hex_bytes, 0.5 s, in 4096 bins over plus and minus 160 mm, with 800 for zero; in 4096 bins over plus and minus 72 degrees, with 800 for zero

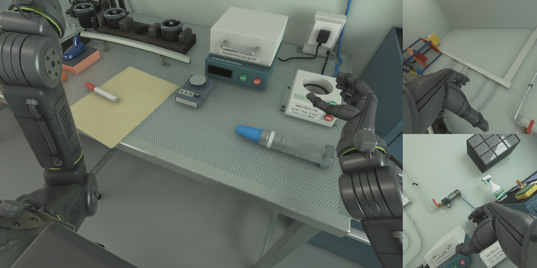R 239 264 337, -48 4 88, 84 -27 47, 59, tips 13 5 105, 18 76 106, 3 78 105, -10 78 102, -24 78 90. L -199 88 447, 60 -14 79, 77 38 -52, 81, tips 13 10 103, 18 -89 104, 3 -89 105, -11 -90 102, -24 -88 86. Camera 459, 0 76 65, 100 0 0

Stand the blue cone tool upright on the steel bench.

62E70D78E92D63F72C3A97EC7447F18008547ED801811801800800800800800800803803801800800800000800800800800800800800800800800800800800800800
